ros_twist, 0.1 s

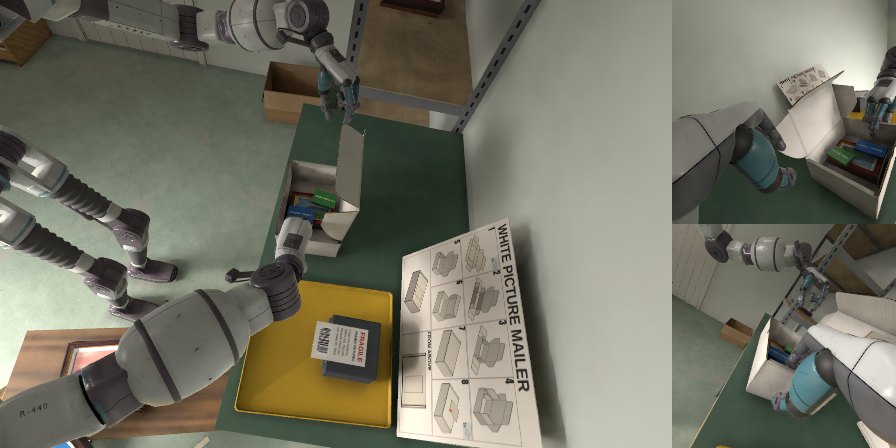R 718 -52 902, 6 35 -93, 11 93 36, 19, tips 21 30 153, 22 86 155, 8 52 93. L 760 272 1035, 15 -40 -91, -83 44 -33, 20, tips 21 -30 153, 22 -86 154, 9 -54 93. Base. Camera 776 -448 1692, 3 51 -86, 98 14 12

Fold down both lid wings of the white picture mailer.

right_twist: {linear: {x: 0.000, y: 0.000, z: 0.000}, angular: {x: 0.00, y: 0.00, z: 0.00}}
right_gripper: {position: 0.020}
right_thumb: {thumb_x: 0.000, thumb_y: 0.000, thumb_z: 0.000}
right_index: {index_x: 0.000, index_y: 0.000, index_z: 0.000}
right_middle: {middle_x: 0.000, middle_y: 0.000, middle_z: 0.000}
left_twist: {linear: {x: 0.049, y: 0.014, z: 0.006}, angular: {x: -0.29, y: 0.46, z: 0.52}}
left_gripper: {position: 0.020}
left_thumb: {thumb_x: 0.000, thumb_y: 0.000, thumb_z: 0.000}
left_index: {index_x: 0.000, index_y: 0.000, index_z: 0.000}
left_middle: {middle_x: 0.000, middle_y: 0.000, middle_z: 0.000}
cmd_vel: {linear: {x: 0.000, y: 0.000}, angular: {z: 0.00}}
